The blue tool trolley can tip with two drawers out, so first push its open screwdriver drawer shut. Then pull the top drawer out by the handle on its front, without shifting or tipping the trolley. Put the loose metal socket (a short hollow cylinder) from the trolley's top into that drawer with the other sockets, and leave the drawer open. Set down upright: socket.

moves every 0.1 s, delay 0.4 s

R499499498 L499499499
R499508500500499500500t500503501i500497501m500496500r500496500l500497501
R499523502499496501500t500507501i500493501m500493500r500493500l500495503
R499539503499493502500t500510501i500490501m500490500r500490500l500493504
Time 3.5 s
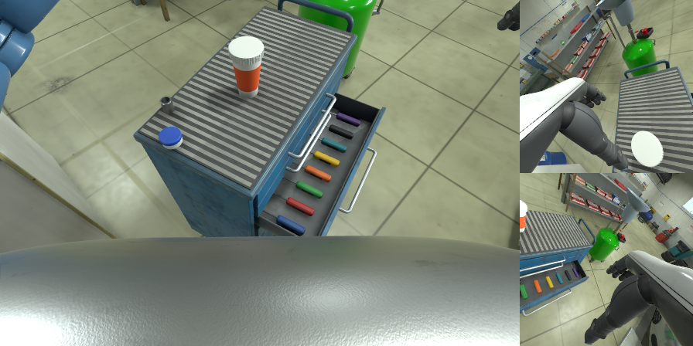C559 R620579365500600500500500600136t521485675i530648677m506649678r482650673l460647646e680569254 L487580433500600500501500400136t521515675i530351677m506351678r482350673l460353646e397566351

R500549504500491502500t500511500i500490500m500489500r500490500
R502554503501490503500t500510500i500490500m500489500r500489500l501494503 L499499498
R503555501502489504500t500510500i500490500m500489500r500489500l501494503
R503555499504489505500t500510500i500490500m500489500r500489500l500492503
R504555498505489505500t500511500i500490500m500489500r500490500l500491503
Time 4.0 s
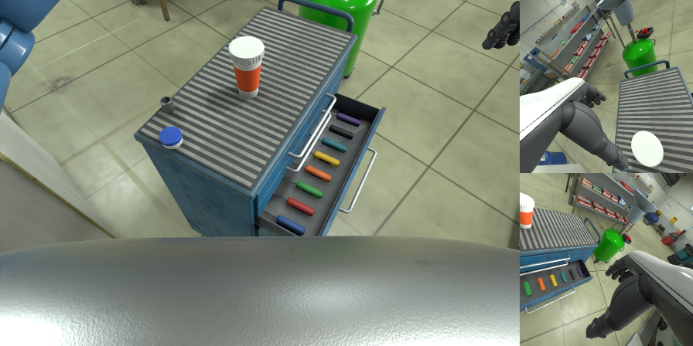C559 R620591367498600499493501600125t521493677i530639678m506640678r482641673l460641649e679578254 L487580433500600499501499400136t521515675i530351677m506351678r482350673l460353646e397566351

R505556497505489505500t500511500i500489500m500489500r500490500l500493503
R506556496505489505500t500511500i500489500m500490500r500489500l500493502
R507556495506489506500t500510500i500489500m500490500r500489500l500491501
R507555494507488507500t500510500i500489500m500489500r500489500l500489500
R507556494508488507500t500510500i500489500m500489500r500489500l500490499
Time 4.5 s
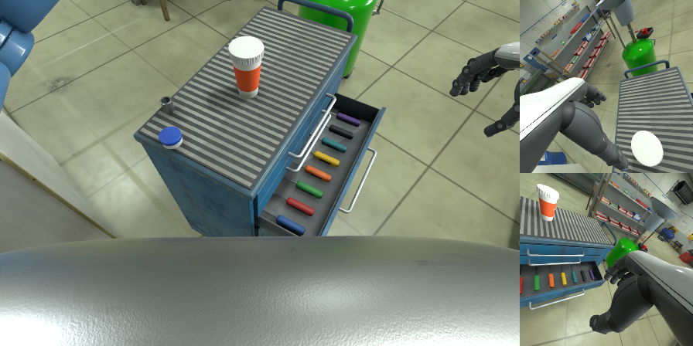C559 R622621368490599503472494596091t521510677i530623678m506623678r482624673l461629654e668609244 L487580433500600500501499400136t521515675i530351677m506351678r482350673l460353646e397566351

R506556494509489506500t500509500i500489500m500489500r500489500l500490500
R505557493509490506500t500509500i500489500m500489500r500489500l500490500
R504556493508490506500t500509500i500494500m500489500r500489500l500490500
R503556493508489506500t500510500i500494500m500495500r500495500l500490500
R502557494509489505500t500509500i500495500m500496500r500496500l500495500
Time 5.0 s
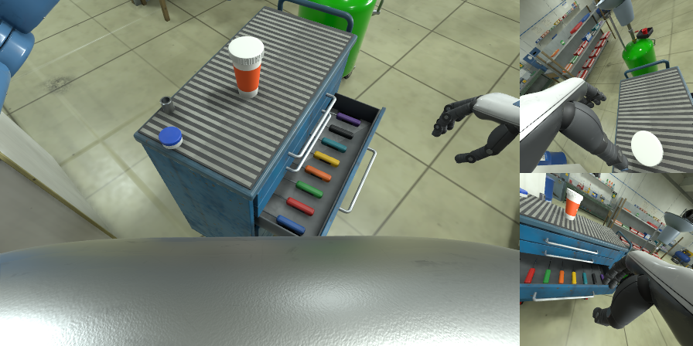C559 R625651366476596511453478585058t521526677i530605678m506606678r482606673l461614655e654627230 L487580433500600499501499400136t521515675i530351677m506351678r482350673l460353646e397566351

R499557495509490505500t501507498i500492498m500497499l500494500
R496557495509491505500t500499500i500498500m500498500l500499500
R493556497509492504500t499500500l500496500
R489556498509492503500t500508499i500497500m500498500
R485553501509492502500t502521495i500489497m500495498
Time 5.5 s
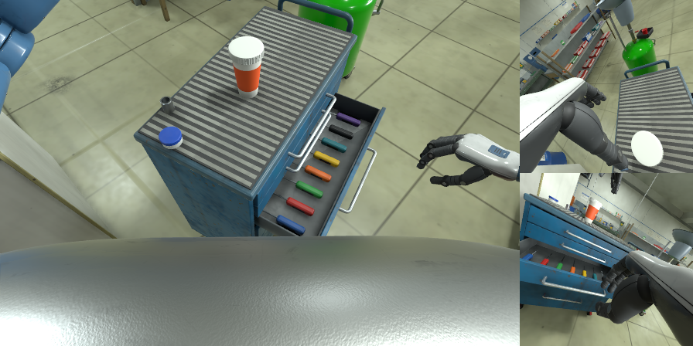C559 R625682364462590521441459569033t521539677i530593678m506594678r482594673l461600655e640641227 L487580433500600500501500400136t521515675i530351677m506351678r482350673l460353646e397566351

R480551503508492501500t500499500i500501500m499500500
R474544508507493502500t499492502m500502501
R468535513507493502500
R466522516505494501500
R468509516502497500500
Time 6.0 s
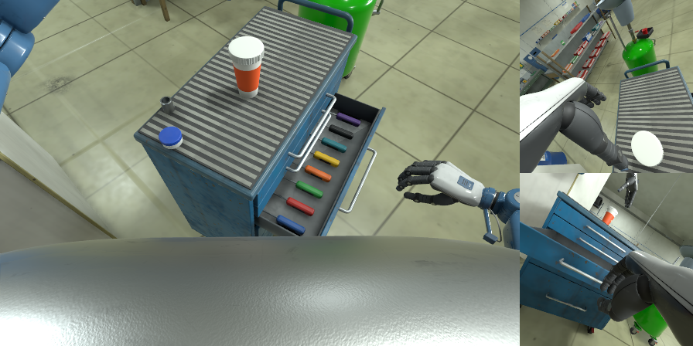C559 R619711364450581530436442550013t523553674i530585676m506589677r482593673l461596655e627652237 L487580433500600500501500400136t521515675i530351677m506351678r482350673l460353646e397566351

R470500516
R467498517
R464498520
R458499523m500505501
R455499524m500506501 L499499500
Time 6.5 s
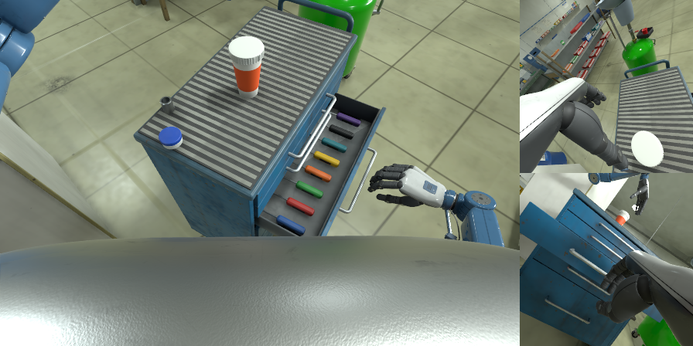C559 R602724372444576532434435538029t521541677i530592678m506592678r482593673l461596655e617657251 L487580433500600499501499400136t521515675i530351677m506351678r482350673l460353646e397566351

R455499524
R455499524m499506502e482504518
R456498524 L499499498
R462498521m499505502
R470498517
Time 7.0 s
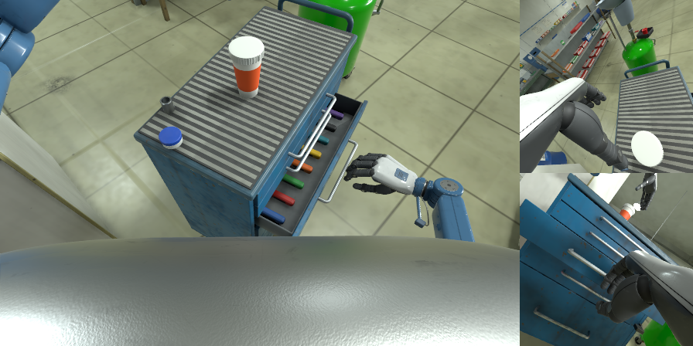C559 R583724383444577532434436538029t521541677i530592678m506590677r482593673l461596655e608661257 L487580433500600499501499400136t521515675i530351677m506351678r482350673l460353646e397566351

R481498510m500504501
hold
Rm500502500
Rm500501500
Rm500498500
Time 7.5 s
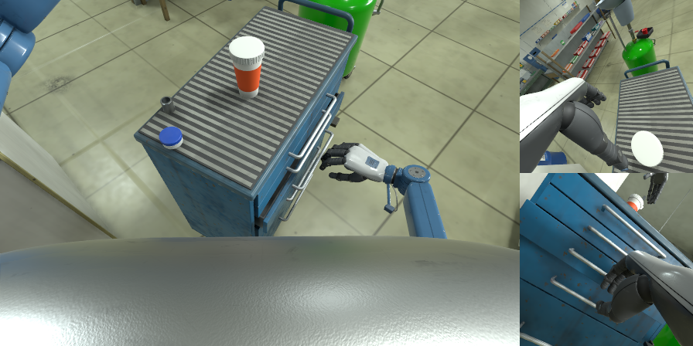C559 R564724394444577532433436538030t521541677i530592678m505593678r482593673l461596655e599663264 L487580433500600499501499400136t521515675i530351677m506351678r482350673l460353646e397566351

Rm500497499
hold
R499498499m500498499
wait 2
R500498499
R499498500
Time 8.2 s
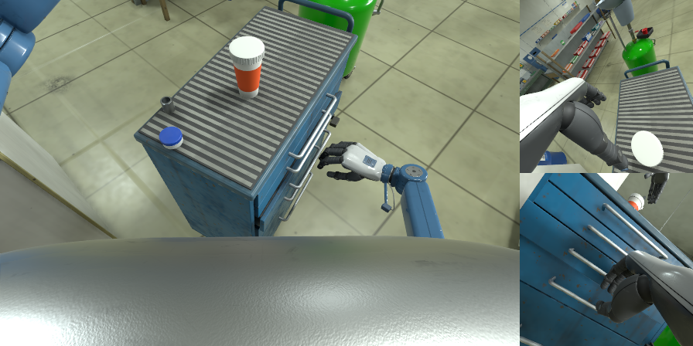C559 R563724395445577532433436538030t521541677i530592678m505593678r482593673l461596655e598663265 L487580433500600499501499400136t521515675i530351677m506351678r482350673l460353646e397566351

R497499501500499501500
R494499502
R494499502
R494499502m500502501
R493499502
R493499503
R493499503m501504502
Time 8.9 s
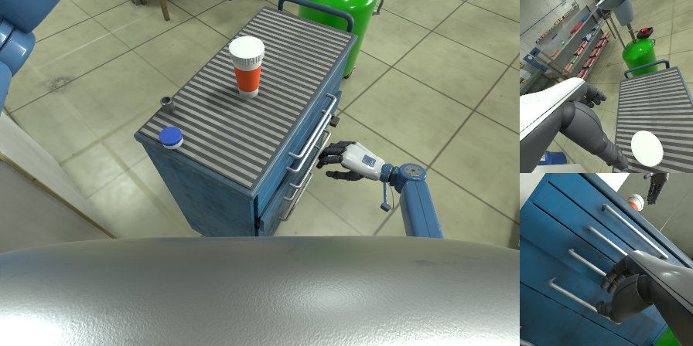C559 R562724395444576532434435538029t521541677i530592678m505590677r482593673l461596655e597663266 L487580433500600499501499400136t521515675i530351677m506351678r482350673l460353646e397566351

R493499502
R494499502
R494499502
Rm499501500
R496499501m499502500 L499499499
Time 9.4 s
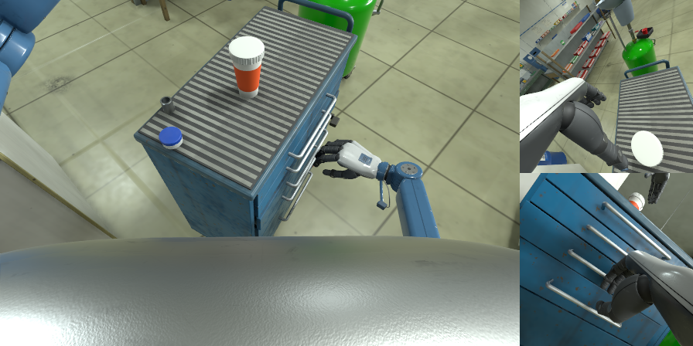C559 R559724397443576532434435538029t521541677i530592678m506591678r482593673l461596655e596663267 L487580433500600499501499400136t521515675i530351677m506351678r482350673l460353646e397566351

R500499499m499503500
Rm499504501
hold
Rm500503501
R499499500
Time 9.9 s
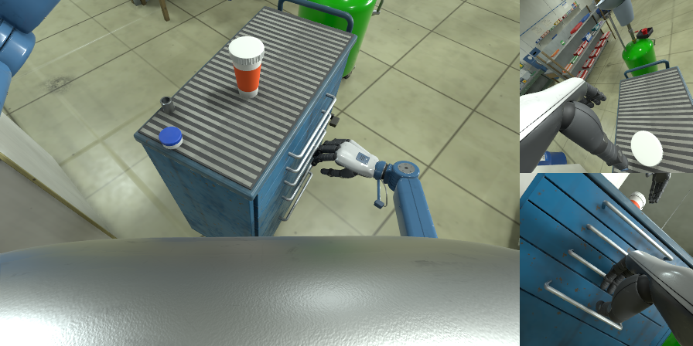C559 R557724398443576532434435538029t521541677i530592678m506590677r482593673l461596655e595663268 L487580433500600500501500400136t521515675i530351677m506351678r482350673l460353646e397566351

hold
R503496497
R512488491
R519477488501500500500m500501500
R521464487502500502500m500499500
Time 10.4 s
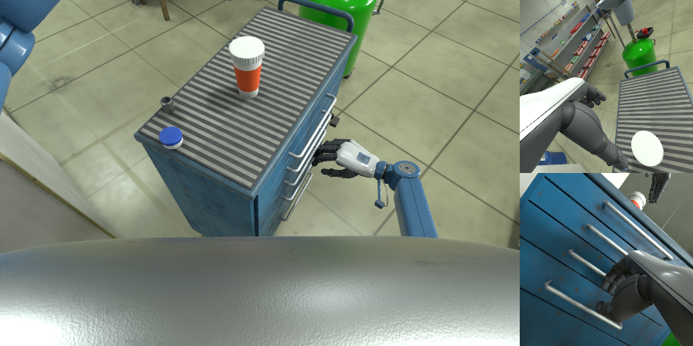C559 R558724397444576532434435538030t521541677i530592678m506592678r482593673l461596655e595663268 L487580433500600499501499400136t521515675i530351677m506351678r482350673l460353646e397566351

R515454491502500504500m500498500
R506450496503500505500
R498448501503500507500
R494447502503500507500
R494446503504500507500
